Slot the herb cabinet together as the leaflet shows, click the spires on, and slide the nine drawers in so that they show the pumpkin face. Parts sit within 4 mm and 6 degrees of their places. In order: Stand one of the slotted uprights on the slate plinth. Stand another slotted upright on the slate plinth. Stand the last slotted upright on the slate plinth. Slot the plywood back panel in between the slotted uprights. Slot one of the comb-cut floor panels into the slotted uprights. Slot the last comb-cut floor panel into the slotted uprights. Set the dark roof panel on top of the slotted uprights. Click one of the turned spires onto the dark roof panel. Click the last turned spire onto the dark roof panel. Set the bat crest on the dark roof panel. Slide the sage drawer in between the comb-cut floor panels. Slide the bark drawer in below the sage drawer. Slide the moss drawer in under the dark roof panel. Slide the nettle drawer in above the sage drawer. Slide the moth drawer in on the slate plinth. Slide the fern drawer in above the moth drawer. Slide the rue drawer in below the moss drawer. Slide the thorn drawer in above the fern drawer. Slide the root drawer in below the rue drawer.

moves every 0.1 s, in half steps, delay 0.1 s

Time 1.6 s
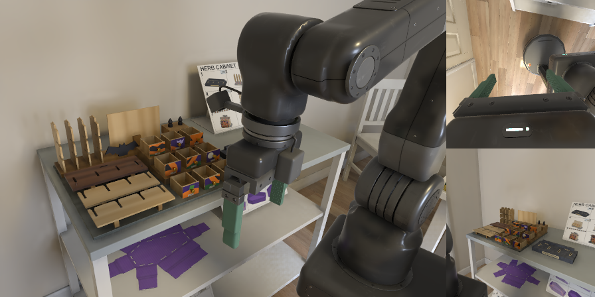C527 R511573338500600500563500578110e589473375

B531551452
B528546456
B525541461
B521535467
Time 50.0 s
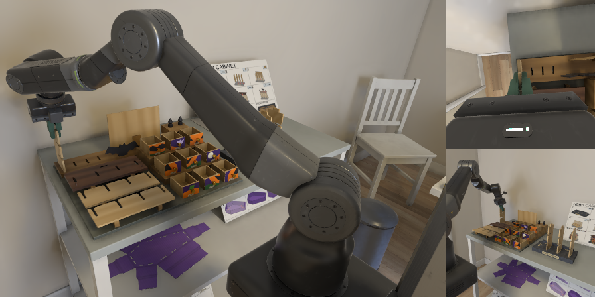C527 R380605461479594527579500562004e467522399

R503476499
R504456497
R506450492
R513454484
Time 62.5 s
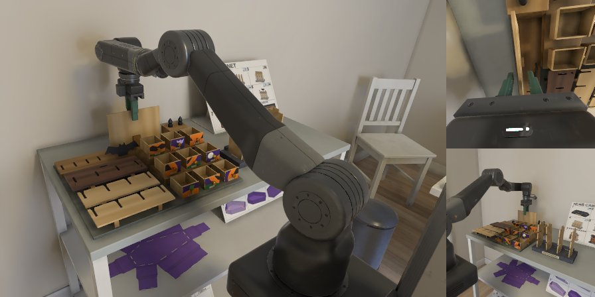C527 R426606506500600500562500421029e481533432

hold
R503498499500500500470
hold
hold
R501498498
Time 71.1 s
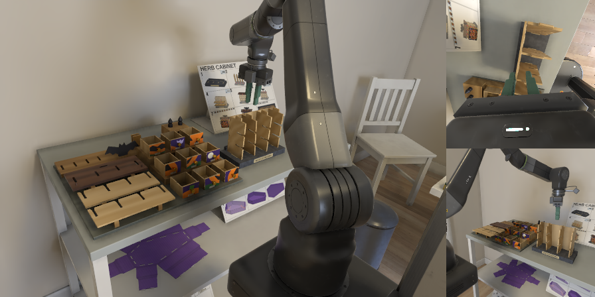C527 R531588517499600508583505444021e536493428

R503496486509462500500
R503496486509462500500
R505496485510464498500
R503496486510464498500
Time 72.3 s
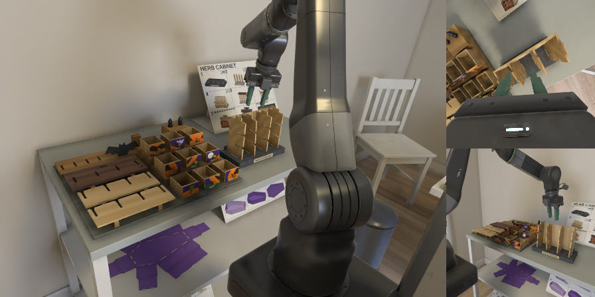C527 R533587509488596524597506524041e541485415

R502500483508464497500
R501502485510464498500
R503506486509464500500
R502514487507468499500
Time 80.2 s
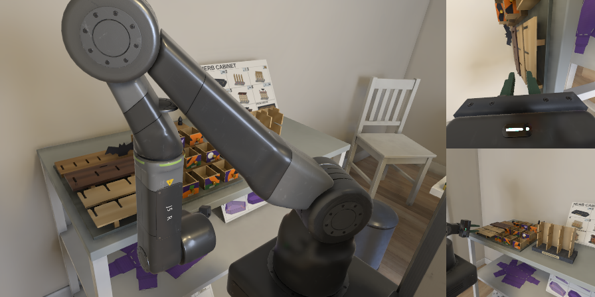C527 R456620406440526576516597480024e468514349

R503528499516500513500
R501538498521500515500
R502538501522500518500
R499532506519500516500
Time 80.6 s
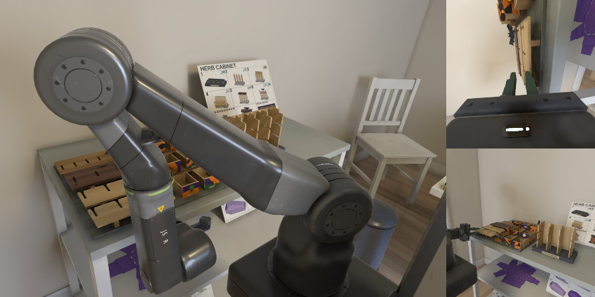C527 R456624406439514578509599489018e459529345

R495524511514500512500
R487512521508500506500
R479504528
R481500529
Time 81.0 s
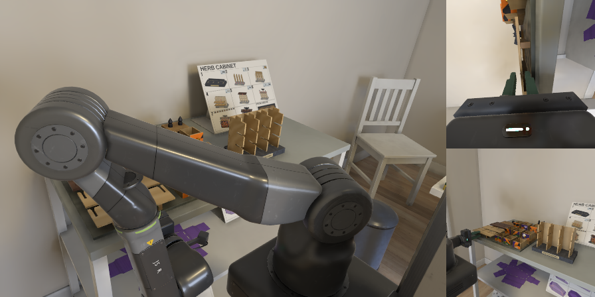C527 R454630408438500579500600500018e451546347

R487498521
R493498510
hold
hold
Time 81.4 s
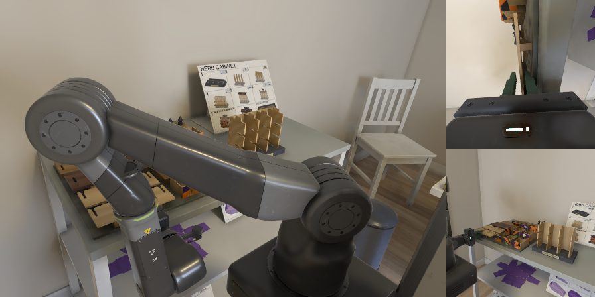C527 R451630412438500579500600500018e451544353

R503500499500500500481
hold
hold
hold
hold
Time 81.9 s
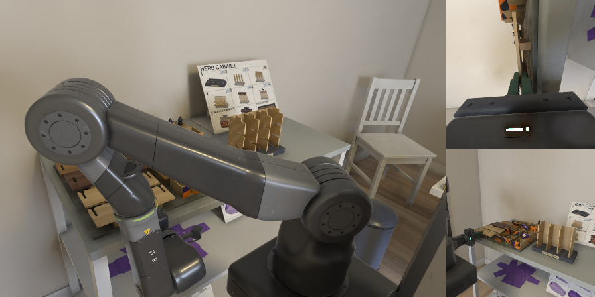C527 R451630412438500579500600500004e451544353

hold
R502474501
R504452502
R509446504498500499500
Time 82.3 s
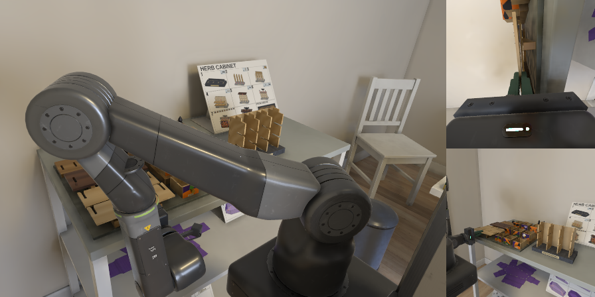C527 R451627412438500579500600500003e451542353

R514454512495500497500
R524466523490500493500
R534474535484500487500
R548476547478500482500
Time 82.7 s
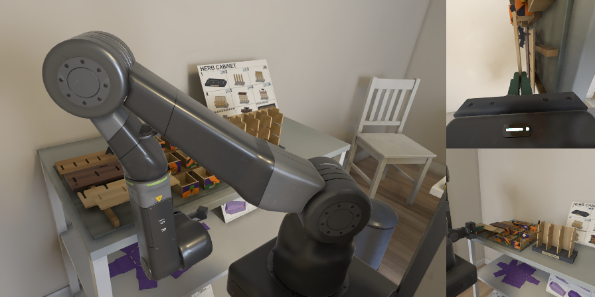C527 R454618416438507578505600495003e457528357

R561476557472500479500
R571476564471500479500
R579476566473502478500
R583478566479500480500
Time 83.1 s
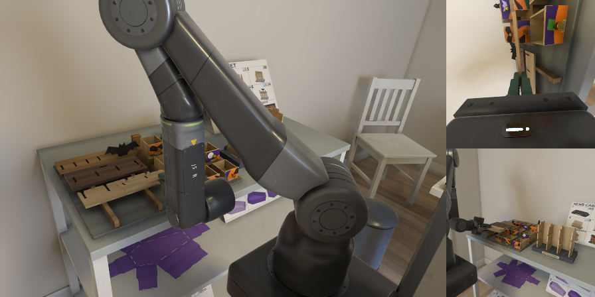C527 R467613428441532574519595475003e472508374

R588484566480500486500
R591490564485500490500
R592494562490500493500
R592496562494502495500
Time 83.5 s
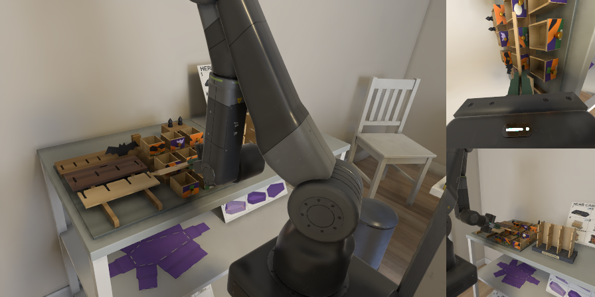C527 R483611440445546570528589464003e495493394

R591498564497502496500
R592500562502500501500
R592506562508500506500
R592510562514500512500
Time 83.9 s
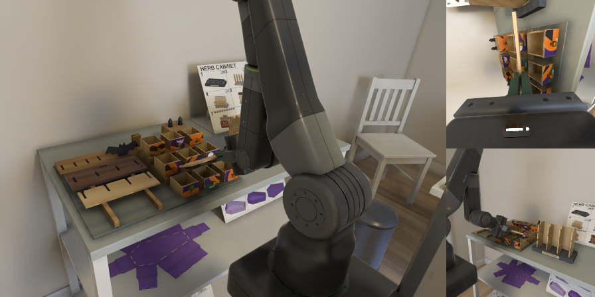C527 R505611455446548569530588462003e514492414

R589516558521500517500
R588518556528500521500
R588520553530500524500
R588520553529500523500
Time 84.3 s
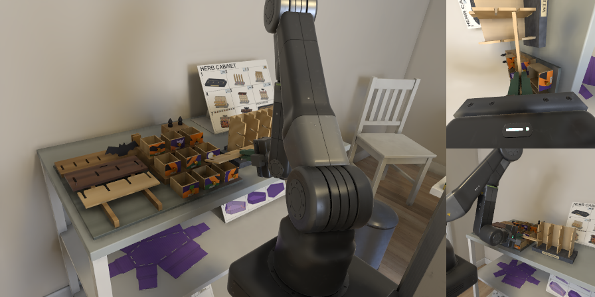C527 R524614468441530575519596477003e538507444

R589518554528502521500
R590516556523500516500
R588516557518500513500
R578514550512500508500
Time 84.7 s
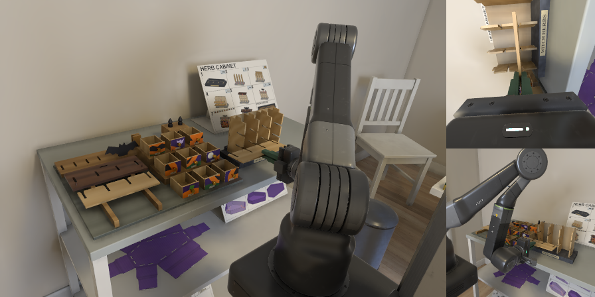C527 R543619481438507578505600495003e571526457

R562510542508500506500
R538506530
R519504521502500501500
R504500515
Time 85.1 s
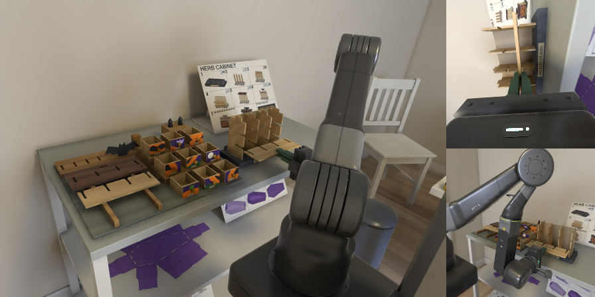C527 R555621489438500578500600500003e587531455

R496500513502502501500
R494500508
hold
hold
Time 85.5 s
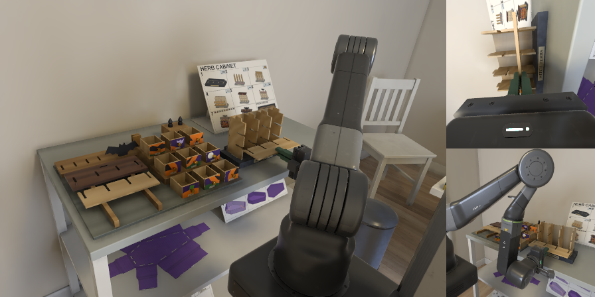C527 R555621492439499579500600501003e586532456

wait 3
R497498496
hold
R497498496
hold
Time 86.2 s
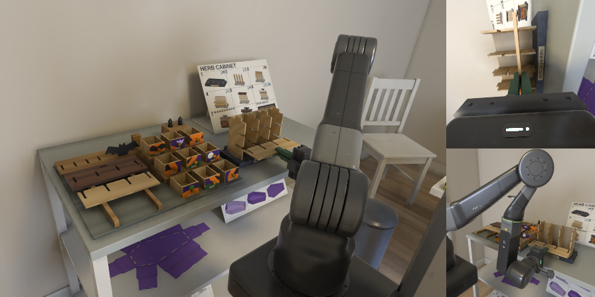C527 R554621491439499579500600501003e585532456

R499498497
R497498501
R487498513498498499500
R476498526
R469498536
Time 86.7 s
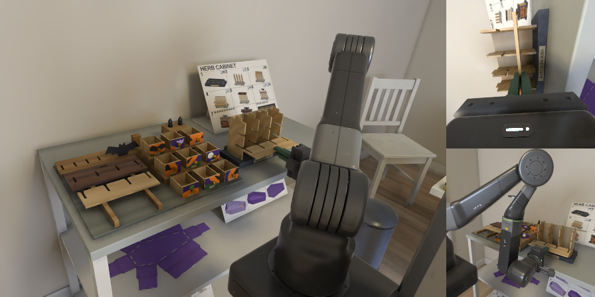C527 R553621493438500578500600500003e584531456

R468500538
R473500531
R479498523
R484498519
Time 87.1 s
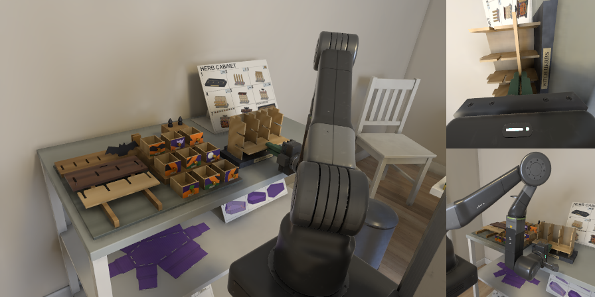C527 R547621501438500578500600500003e574531459

R485498517
R485498517
R482498518
R481498520
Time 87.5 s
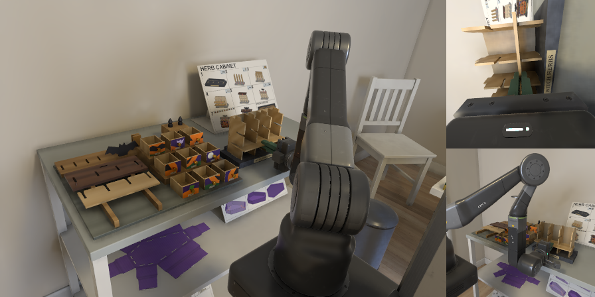C527 R543621505438500578500600500003e570531460

R485498517
R491498509
hold
hold
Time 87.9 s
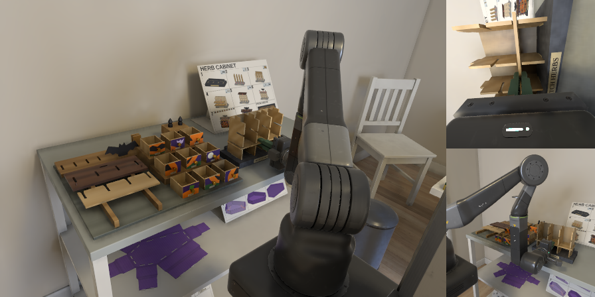C527 R541621508438500578500600500003e566531461

hold
R499498497501500498516
hold
R499500497500500500500
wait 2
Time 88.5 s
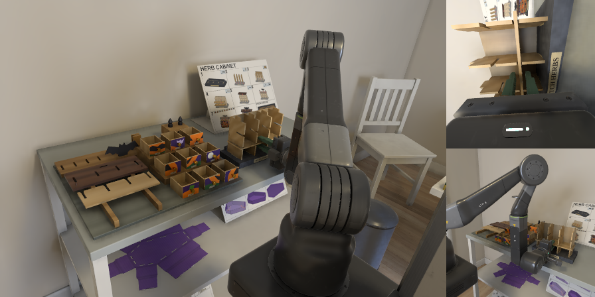C527 R541621508438501578501600500019e565531461

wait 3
R514498480
R528496462
R530494454496500498500
R518492455493502496540
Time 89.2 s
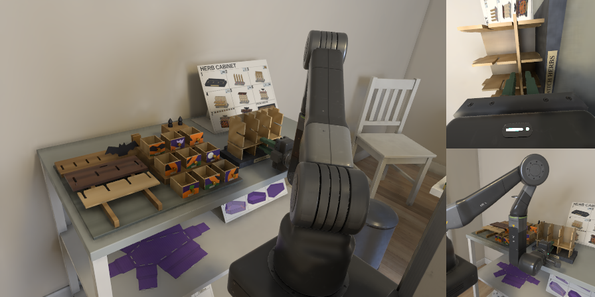C527 R543621505438501578501600500019e569531460

R502486452484502492540
R490478448477502488540
R483470440472504484540
R477466430470504480540
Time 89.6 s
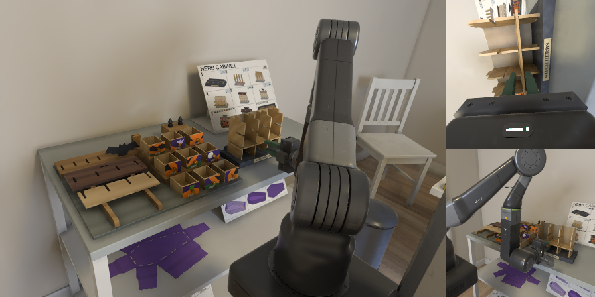C527 R545618495440513579506599489019e571521454

R470464422468504479540
R464462419471502478534
R453462420474496476500
R440464423476492477500
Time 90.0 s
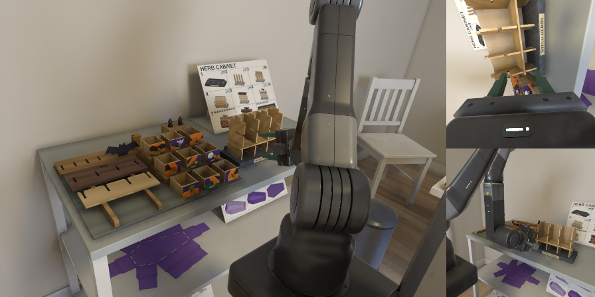C527 R539611479446538575520592467059e559498435

R424466428480488477500
R412470436484484479500
R405474444486482479500
R402480451485482481500
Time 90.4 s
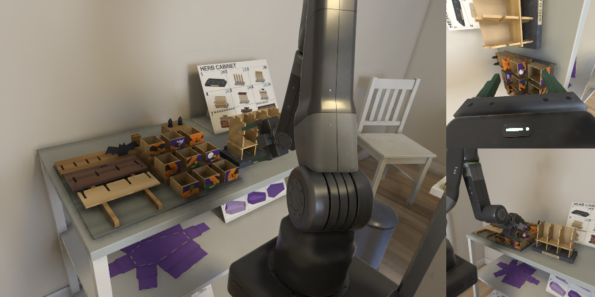C527 R524604464448558563538582456089e544482408

R397484455485484481500
R394486461486486484500
R394490462483488485500
R395494463481490484500
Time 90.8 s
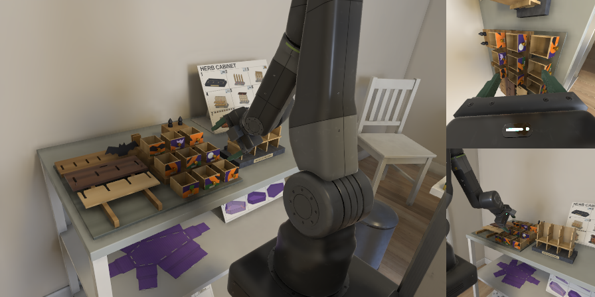C527 R502600455450571551553571453089e538476387

R395500463482494482500
R395506463480498481500
R394512462479500480500
R396516461477504479500
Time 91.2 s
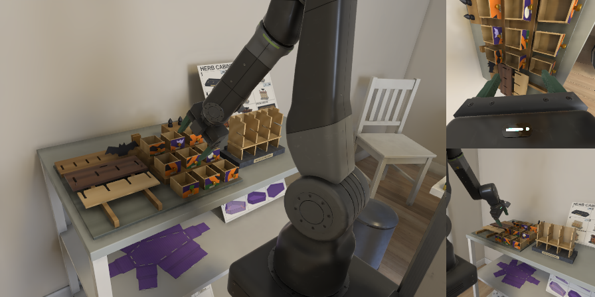C527 R482599448457581539562558448089e532476382

R399520461475506479500
R400524463475510479500
R402528464473512478500
R403530465474512476500
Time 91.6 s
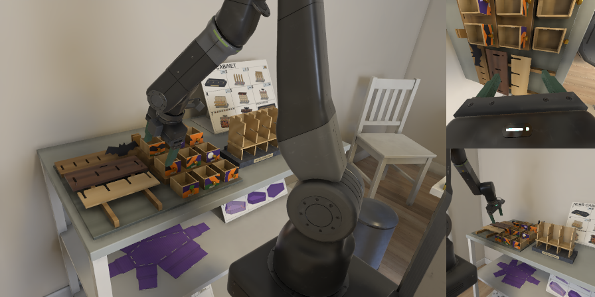C527 R457604440474594524568535436089e517480384

R405530466474514476500
R409528468474514476500
R426522474479512480500
R445516479484508487500
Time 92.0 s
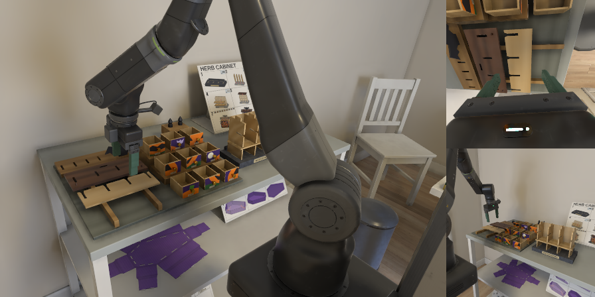C527 R437610432494600507565509424089e497490388

R474506489491504496500
R493500496
R503498499
R503498499500500500500
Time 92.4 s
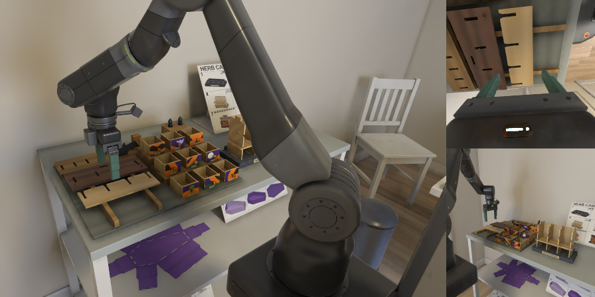C527 R429613430500600499562500422089e489496390

hold
hold
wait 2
R504498502
R505498503
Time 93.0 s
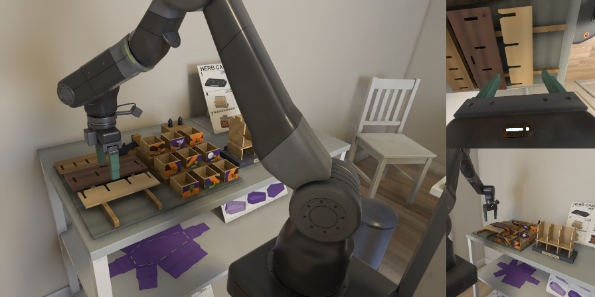C527 R429613429500600499562500422089e489496389

hold
R504498500
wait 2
R511518505500500500492
R519540512
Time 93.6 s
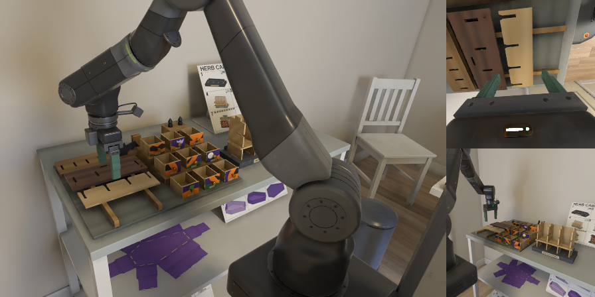C527 R429613430500600499562500422089e489496390

R523554516
R521554515
R517550511502500501500
R513544504
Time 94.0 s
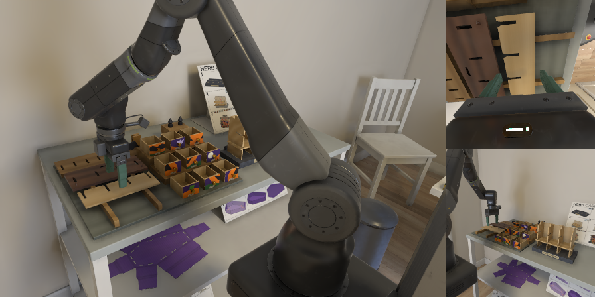C527 R433623433500600499562499422081e486499393

R506534501
R502522501
R502510501
R503502499
